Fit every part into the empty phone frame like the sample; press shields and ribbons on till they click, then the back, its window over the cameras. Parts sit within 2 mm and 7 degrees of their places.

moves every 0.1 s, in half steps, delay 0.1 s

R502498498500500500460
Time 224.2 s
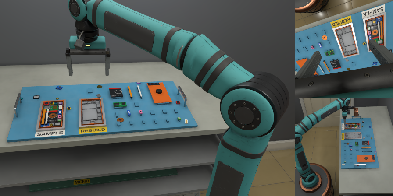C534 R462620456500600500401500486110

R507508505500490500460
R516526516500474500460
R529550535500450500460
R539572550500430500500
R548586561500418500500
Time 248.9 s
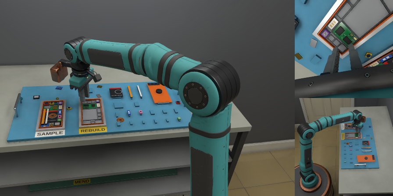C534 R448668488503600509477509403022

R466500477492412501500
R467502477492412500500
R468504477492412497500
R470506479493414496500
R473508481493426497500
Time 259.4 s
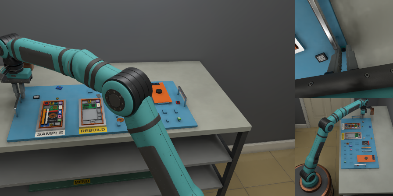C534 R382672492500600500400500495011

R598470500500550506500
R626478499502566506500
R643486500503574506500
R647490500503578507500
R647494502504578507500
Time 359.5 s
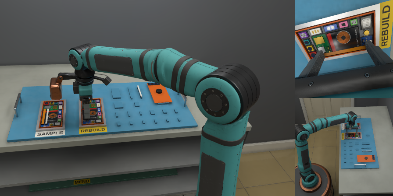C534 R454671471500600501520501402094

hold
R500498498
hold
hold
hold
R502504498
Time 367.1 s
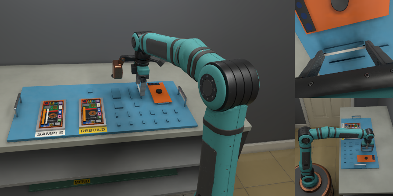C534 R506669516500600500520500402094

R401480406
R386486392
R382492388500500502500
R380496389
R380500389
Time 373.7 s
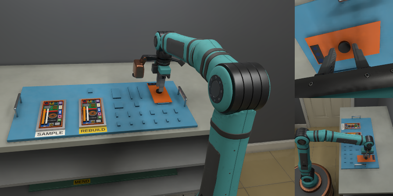C534 R531669520500600500520500402038

hold
hold
R498498498
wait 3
R500504498
R501510496
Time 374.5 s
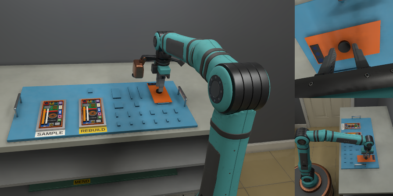C534 R530669520500600500520500402038

R501514496
R503514496
R502512498
R502510498
hold
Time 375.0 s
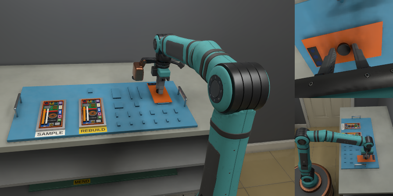C534 R530673519500600500520500402038

hold
R500498498
R500498498502500500490
hold
hold
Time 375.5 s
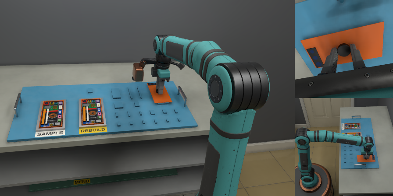C534 R530673519500600500520500402029

hold
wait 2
R500486498
R496474497
R475466483
R448468467
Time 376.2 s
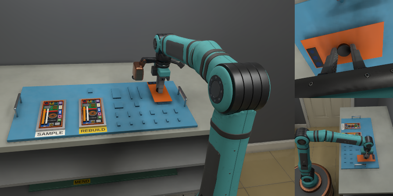C534 R530670519500600500520500402029

R412474443
R384478427
R368482417
R363486414
R363492414
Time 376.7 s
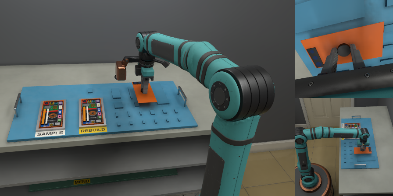C534 R506666505500600501520501402029

R363496414
R363498414
R363500414
R365502415
R367508415
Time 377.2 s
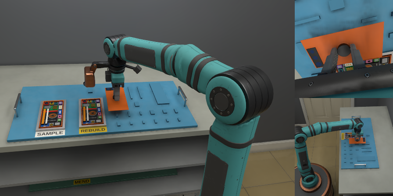C534 R477666487501600501520501402029

R385514425
R408518440
R444516464
R475510483
R495504495
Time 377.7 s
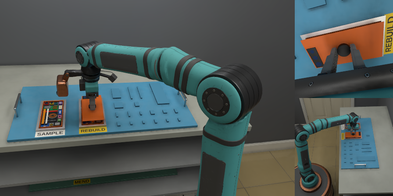C534 R459669476500600501520501402029

hold
hold
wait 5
R504502499
R504508499
R504512499
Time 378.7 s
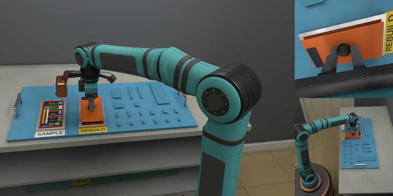C534 R459670476500600500520500402029

R502510498
hold
hold
hold
R502498498500500500503
hold
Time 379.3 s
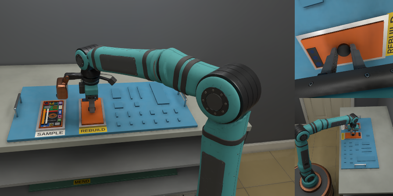C534 R459672476500600500520500402029

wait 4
R500498498
R500502498
R500506498
R502510498
R502514498
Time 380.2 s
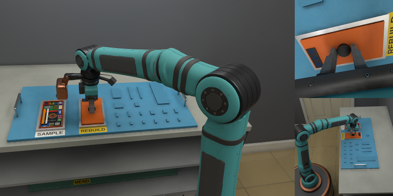C534 R459672476500600500520500402032

R502518498
R502522498
R502528498
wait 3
R502500498
R502474498500500500540
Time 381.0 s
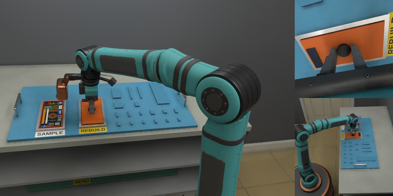C534 R459673476499600500520500402032

R502440498500500500540
R505408497500500500540
R505392497500500500540
R502392498500500500537
R502404498
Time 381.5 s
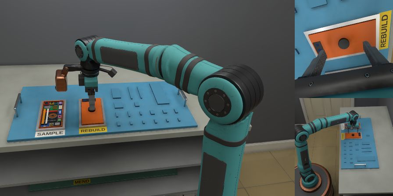C534 R459659476500600500520500402105

R502422498
R502450498
hold
hold
hold
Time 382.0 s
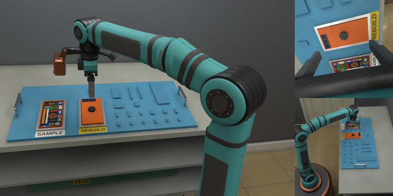C534 R459646476500600500520500402110

hold
hold
hold
hold
hold
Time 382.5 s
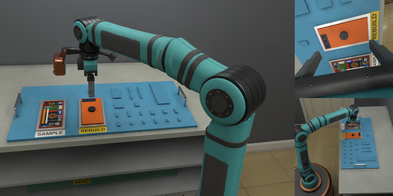C534 R459646476500600500520500402110

hold
hold
hold
hold
hold
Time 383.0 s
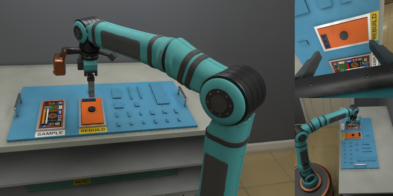C534 R459646476500600500520500402110

done
